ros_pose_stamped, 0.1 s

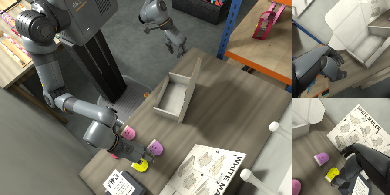R 539 -360 118, -1 0 -100, 98 21 -1, 89, tips 17 -6 123, 28 99 125, 6 99 125, -13 40 66. L 427 132 154, 0 -1 -100, -100 7 0, 25, tips 17 -25 123, 25 -68 124, 6 -67 125, -13 -40 67. Base. Camera 741 -409 869, -37 32 -87, 82 55 -15
right_pose: {position: {x: 0.5390, y: -0.3603, z: 0.1182}, orientation: {x: -0.629, y: -0.778, z: 0.003, w: 0.005}}
right_gripper: {position: 0.0893}
right_thumb: {thumb_x: 0.0167, thumb_y: -0.0063, thumb_z: 0.1234}
right_index: {index_x: 0.0284, index_y: 0.0995, index_z: 0.1251}
right_middle: {middle_x: 0.0056, middle_y: 0.0995, middle_z: 0.1247}
right_ring: {ring_x: -0.0131, ring_y: 0.0402, ring_z: 0.0663}
left_pose: {position: {x: 0.4274, y: 0.1324, z: 0.1544}, orientation: {x: 0.682, y: -0.732, z: 0.006, w: 0.003}}
left_gripper: {position: 0.0254}
left_thumb: {thumb_x: 0.0169, thumb_y: -0.0255, thumb_z: 0.1232}
left_index: {index_x: 0.0254, index_y: -0.0675, index_z: 0.1243}
left_middle: {middle_x: 0.0056, middle_y: -0.0674, middle_z: 0.1246}
left_ring: {ring_x: -0.0131, ring_y: -0.0404, ring_z: 0.0670}
base: {forward: 0.0000, left: 0.0000, turn_left: 0.000}

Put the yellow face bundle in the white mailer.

right_pose: {position: {x: 0.5397, y: -0.3797, z: 0.0926}, orientation: {x: -0.677, y: -0.736, z: 0.005, w: 0.004}}
right_gripper: {position: 0.0892}
right_thumb: {thumb_x: 0.0168, thumb_y: -0.0062, thumb_z: 0.1234}
right_index: {index_x: 0.0289, index_y: 0.0994, index_z: 0.1251}
right_middle: {middle_x: 0.0056, middle_y: 0.0997, middle_z: 0.1247}
right_ring: {ring_x: -0.0132, ring_y: 0.0400, ring_z: 0.0658}
left_pose: {position: {x: 0.4266, y: 0.1329, z: 0.1545}, orientation: {x: 0.681, y: -0.732, z: 0.006, w: 0.003}}
left_gripper: {position: 0.0253}
left_thumb: {thumb_x: 0.0170, thumb_y: -0.0259, thumb_z: 0.1232}
left_index: {index_x: 0.0256, index_y: -0.0678, index_z: 0.1243}
left_middle: {middle_x: 0.0056, middle_y: -0.0668, middle_z: 0.1241}
left_ring: {ring_x: -0.0131, ring_y: -0.0404, ring_z: 0.0672}
